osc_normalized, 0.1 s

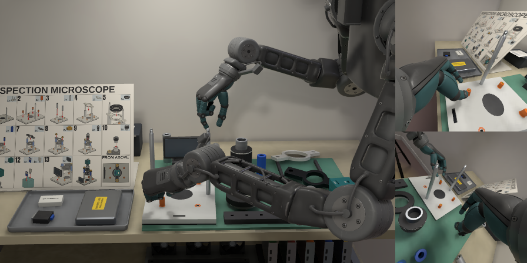R 379 -308 168, 0 1 -100, 91 42 0, 13, tips 15 27 124, 15 67 125, 6 43 74, -10 40 66. L 517 -65 75, 1 -64 -77, -100 2 -3, 14, tips 15 -26 125, 15 -67 125, 6 -43 72, -10 -40 65. Base. Camera 443 1196 701, -1 -94 -35, -100 2 -1

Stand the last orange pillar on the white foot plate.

[0.000, 0.000, 0.000, 0.000, 0.000, 0.000, 0.72, 0.000, 0.000, 0.000, 0.000, 0.000, 0.000, 0.000, 0.000, 0.000, 0.000, 0.000, 0.000, -0.002, 0.009, 0.113, 0.000, 0.000, 0.000, 0.72, 0.000, 0.000, 0.000, 0.000, 0.000, 0.000, 0.000, 0.006, 0.003, 0.000, 0.000, 0.000, 0.000, 0.000, 0.000]
